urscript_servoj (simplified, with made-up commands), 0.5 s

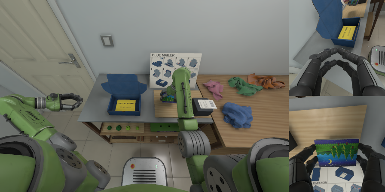R joints -2 -20 93 44 50 -136 -35, 531 -182 967, 19 0 -98, 5 100 1, 104, tips 18 -60 147, 18 60 147, -18 61 147, -18 -60 147. L joints 57 -7 92 20 128 -159 47, 448 410 1035, 47 -67 -57, -88 -35 -32, 0, tips 18 8 146, 18 -5 146, -18 -6 146, -18 7 145. Torso joints 691. Base. Camera 108 2 1531, 61 0 -79, 1 -100 0
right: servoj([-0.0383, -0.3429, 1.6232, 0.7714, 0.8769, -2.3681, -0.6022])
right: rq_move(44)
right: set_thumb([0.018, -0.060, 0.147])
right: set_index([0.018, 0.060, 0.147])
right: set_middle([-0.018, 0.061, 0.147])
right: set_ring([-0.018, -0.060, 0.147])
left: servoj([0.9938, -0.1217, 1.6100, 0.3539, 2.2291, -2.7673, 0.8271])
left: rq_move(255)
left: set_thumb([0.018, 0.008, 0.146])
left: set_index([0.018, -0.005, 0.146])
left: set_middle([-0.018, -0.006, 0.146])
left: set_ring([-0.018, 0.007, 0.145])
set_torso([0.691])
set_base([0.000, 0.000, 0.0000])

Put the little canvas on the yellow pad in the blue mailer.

right: servoj([-0.3280, -0.3501, 1.6650, 0.7124, 0.8500, -2.3926, -0.3536])
right: rq_move(74)
right: set_thumb([0.018, -0.045, 0.149])
right: set_index([0.018, 0.036, 0.149])
right: set_middle([-0.018, 0.038, 0.148])
right: set_ring([-0.018, -0.035, 0.148])
left: servoj([0.9932, -0.1205, 1.6061, 0.3569, 2.2269, -2.7645, 0.8253])
left: set_thumb([0.018, 0.005, 0.145])
left: set_index([0.018, -0.001, 0.144])
left: set_middle([-0.018, -0.003, 0.144])
left: set_ring([-0.018, 0.003, 0.144])
set_base([0.000, 0.000, 0.0001])
